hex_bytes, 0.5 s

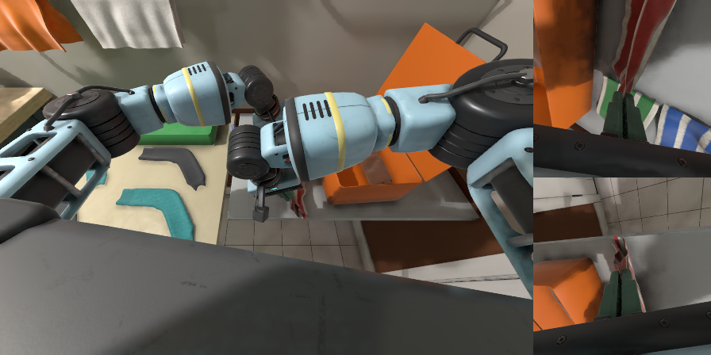R 59 417 212, 43 90 7, -90 44 -2, 2. L 61 418 429, 42 89 14, -90 43 -2, 2. Base. Head 9 57. Camera 1300, 0 84 54, 100 0 0

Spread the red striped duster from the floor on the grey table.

8018148008158047FEFFF80181B7FA80A8017FFFFF800800800800800
